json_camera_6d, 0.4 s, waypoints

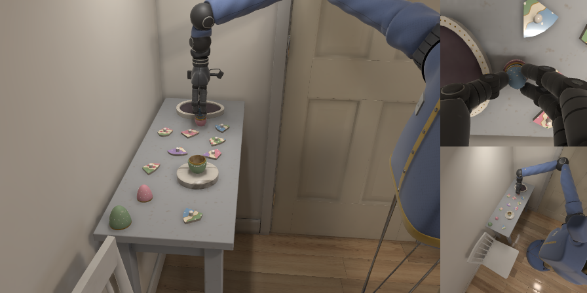R -74 -147 1528, -1 87 49, -9 49 -87, 15, tips 0 -18 176, 15 19 178, -15 21 178. Base. Camera 701, 1 -87 -50
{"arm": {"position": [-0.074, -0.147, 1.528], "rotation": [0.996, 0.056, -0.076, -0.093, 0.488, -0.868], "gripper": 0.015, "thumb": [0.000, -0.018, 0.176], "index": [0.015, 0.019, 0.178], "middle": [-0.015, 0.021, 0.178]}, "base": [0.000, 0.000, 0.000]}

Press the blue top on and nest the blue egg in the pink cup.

{"arm": {"position": [-0.074, -0.140, 1.532], "rotation": [0.996, 0.052, -0.076, -0.092, 0.489, -0.867], "gripper": 0.001, "thumb": [0.000, -0.005, 0.172], "index": [0.015, 0.010, 0.175], "middle": [-0.015, 0.009, 0.174]}, "base": [0.000, 0.000, 0.000]}
